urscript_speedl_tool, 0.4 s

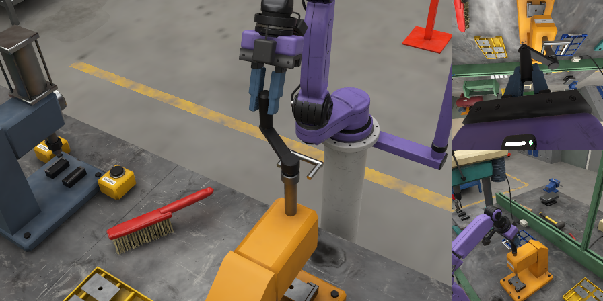R 18 568 746, -18 90 -41, 91 0 -41, 23. Camera 1051, -6 67 74, 100 9 0

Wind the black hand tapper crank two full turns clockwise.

speedl(in_tool([0.046, 0.195, -0.023, 0.00, 0.00, 0.00]), a=5)
rq_move(255)
